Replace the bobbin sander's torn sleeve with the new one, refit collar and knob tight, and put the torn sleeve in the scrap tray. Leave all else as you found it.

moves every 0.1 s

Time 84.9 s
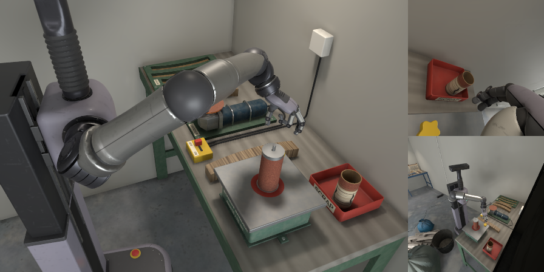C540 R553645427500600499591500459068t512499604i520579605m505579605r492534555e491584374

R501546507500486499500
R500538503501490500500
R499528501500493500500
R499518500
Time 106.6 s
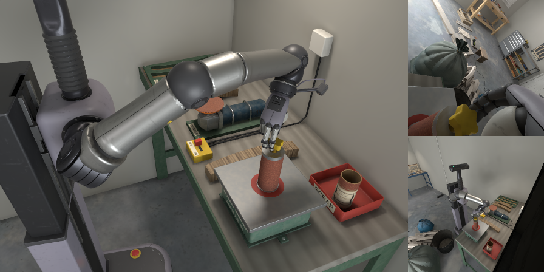C540 R541637404499600499449499414028t509518604i519561605m504557604r491536547e492585385

hold
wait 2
Rt511522494i499487497m500496499
R503499498t506511498i499494499m500498499
R504499496501502499500t500499500i499500500m500501500
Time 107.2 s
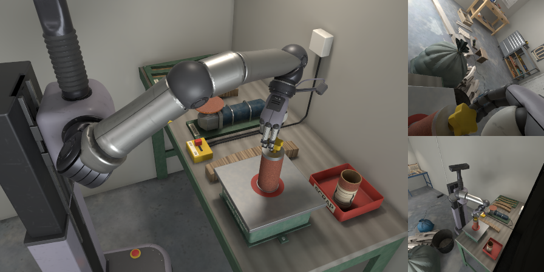C540 R541637404499600499449499414028t510519604i519562605m504557604r491536547e492585385

R505499496t500498500i500501500m500502500
Rt502497500i500503500m500503500
Rt503497500i500504500m500503500
Rt504492500i500509500m500509500r500499502
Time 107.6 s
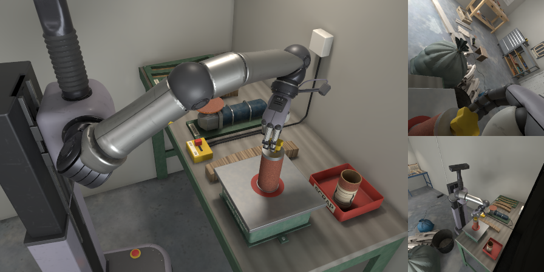C540 R542636403500600499447500415036t509514604i519565605m504561604r491536547e492585384

Rt503483499i501516500m501519500r500498505
Rt502486500i501512500m501520500r500498506
Rt501492500i501506499m501511500r500499505
Ri501501500m501502501r500500504
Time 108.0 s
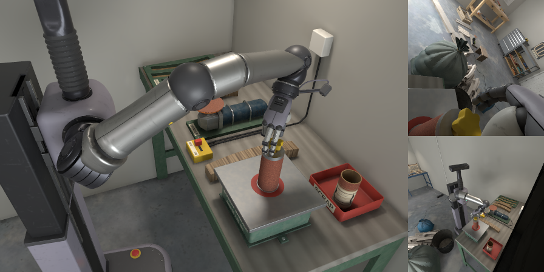C540 R543637403500600500447500415067t512500604i519578605m505580605r491534553e492585384

Rt500501500
R499498501
R499498501500501500500m500499500
R499498501500503500500
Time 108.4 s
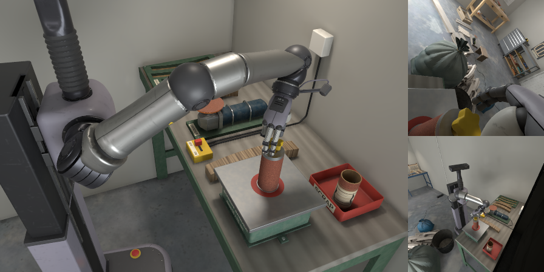C540 R543636403500600500447500415066t512500604i520579606m506578606r491534555e492585384

R499492501500504500500e498498505
R498481500e491491514
R497472500500499499500e485485516
R496467501500494498500e483482512
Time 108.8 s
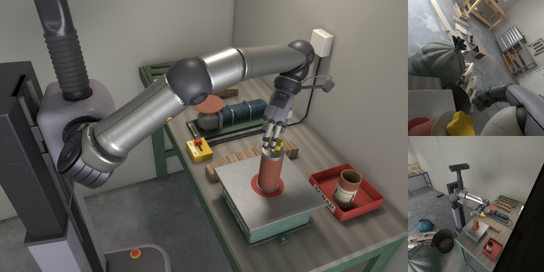C540 R543632403500600500445500417065t512501604i520579606m505578605r491534555e490583388

R494469500500488496500
R492472499499483495500
R490475498499479494500
R489476498499477493500
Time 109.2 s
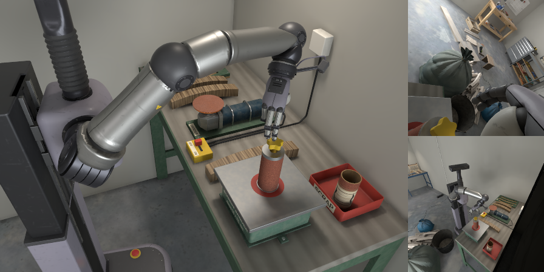C540 R541623402505600500459502409065t512501604i520579606m505578605r491534555e483576387

R489477499499476492500
R489478498499476492500
R489479499499476493500
R490480498499478493500
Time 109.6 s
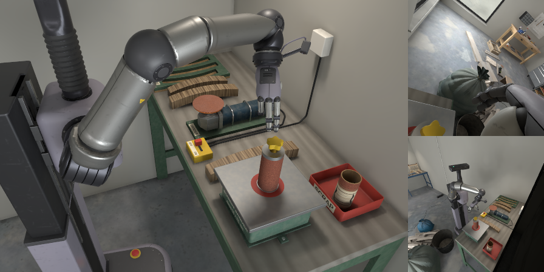C540 R538615402513599501486503401065t512501604i520579606m505578605r491534555e474568381

R491482499499480494500
R493485499499484495500
R494488500499487496500
R496492500500491497500
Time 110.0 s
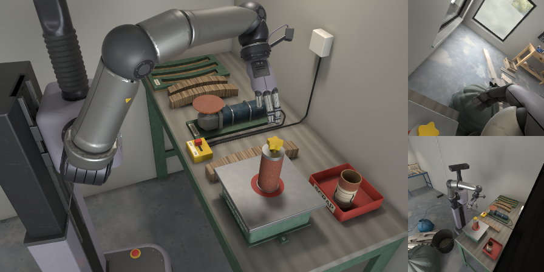C540 R536610401519598504506502400065t512501604i520579606m505578605r491534555e467564376

R497495500
hold
R499499501500499500500
hold
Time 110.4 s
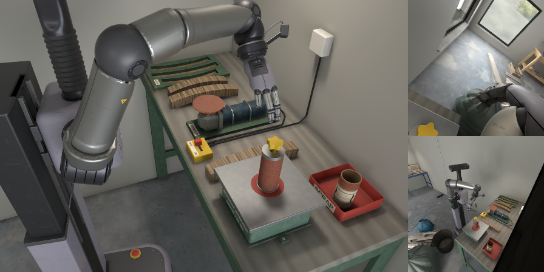C540 R535609401521598505511503401065t512501604i520579606m505578605r491534555e466563374

hold
hold
hold
hold
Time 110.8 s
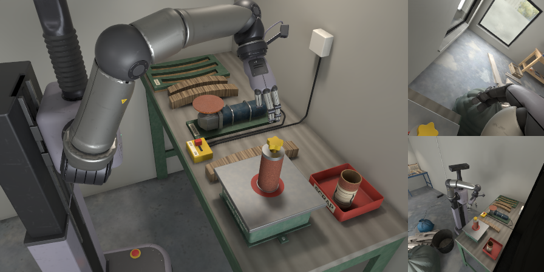C540 R535609401520598505511502401065t512501604i520579606m505578605r491534555e466563374

hold
hold
hold
hold
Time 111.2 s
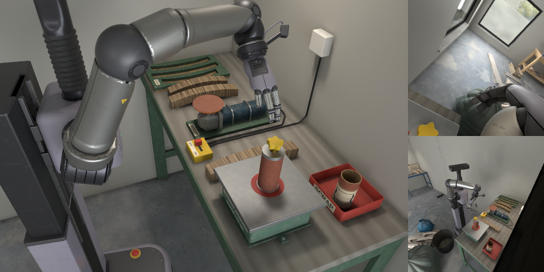C540 R535609401520598505511502401065t512501604i520579606m505578605r491534555e466563374

done
